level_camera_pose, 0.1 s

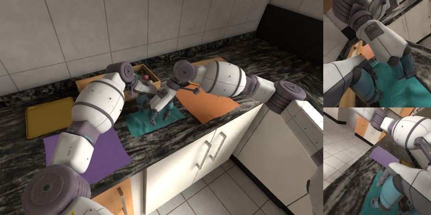R 33 630 566, 0 100 -1, -85 0 -53, 22, tips 21 29 153, 22 88 154, 9 54 93. L -25 629 646, 0 100 1, -85 0 -53, 22, tips 22 -29 153, 23 -87 155, 8 -54 93. Base. Camera 662, 5 70 72, 100 -7 0
R508657391500600499415500447022t500500500i500500500m500500500 L494657411500600501415500447022t500500500i500500500m500500500 B500500500

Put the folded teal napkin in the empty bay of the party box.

R508660392500600499415500447022i499500500 L494659411500600501415500447022m500500499
